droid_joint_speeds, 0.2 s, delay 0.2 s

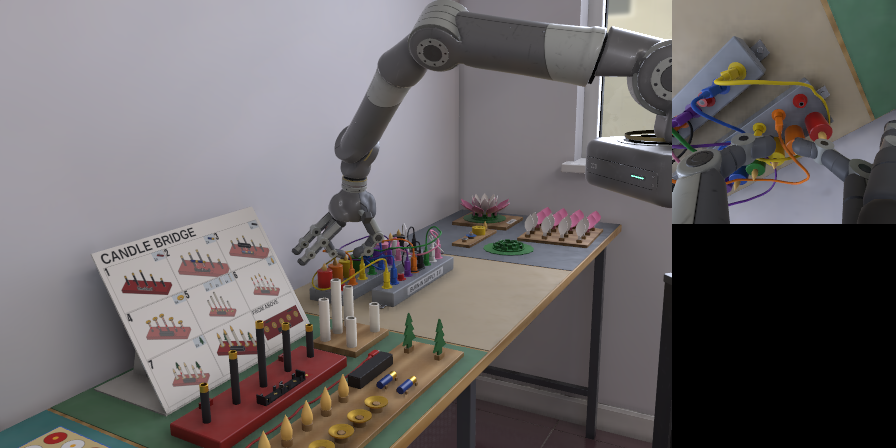R joints 28 73 -38 73 -116 -47 107, 503 -547 103, 7 -16 -98, 99 12 5, 19, tips 0 -22 158, 30 125 157, 0 20 160, -30 125 157. Torso joints 917. Base. Camera 801 1037 570, -16 -96 -23, -98 18 -4

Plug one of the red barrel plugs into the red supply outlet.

[0.00, 0.00, 0.00, 0.00, 0.00, 0.00, 0.00, 0.88, 0.000, 0.000, 0.000, 0.000, 0.000, 0.000, 0.000, 0.000, 0.000, 0.000, 0.000, 0.000, 0.000, 0.000, 0.000, 0.00]
